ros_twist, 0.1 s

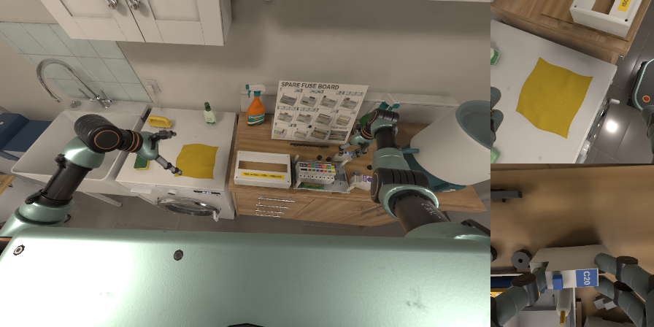R 570 -494 76, 0 0 -100, -4 -100 0, 40, tips 0 -29 145, 12 28 146, -12 27 146. L 438 269 257, 35 -32 -88, -92 -32 -25, 126, tips 0 75 145, 12 -74 147, -12 -74 147. Base. Camera 120 1 760, 49 1 -87, 3 -100 0

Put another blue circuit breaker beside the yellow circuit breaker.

right_twist: {linear: {x: -0.001, y: 0.001, z: 0.078}, angular: {x: 0.00, y: 0.00, z: 0.00}}
right_gripper: {position: 0.000}
right_thumb: {thumb_x: 0.000, thumb_y: 0.000, thumb_z: 0.000}
right_index: {index_x: 0.000, index_y: -0.012, index_z: -0.001}
right_middle: {middle_x: 0.000, middle_y: 0.000, middle_z: 0.000}
left_twist: {linear: {x: 0.000, y: 0.000, z: 0.000}, angular: {x: 0.00, y: 0.00, z: 0.00}}
left_gripper: {position: 0.126}
left_thumb: {thumb_x: 0.000, thumb_y: 0.000, thumb_z: 0.000}
left_index: {index_x: 0.000, index_y: 0.000, index_z: 0.000}
left_middle: {middle_x: 0.000, middle_y: 0.000, middle_z: 0.000}
cmd_vel: {linear: {x: 0.000, y: 0.000}, angular: {z: 0.00}}
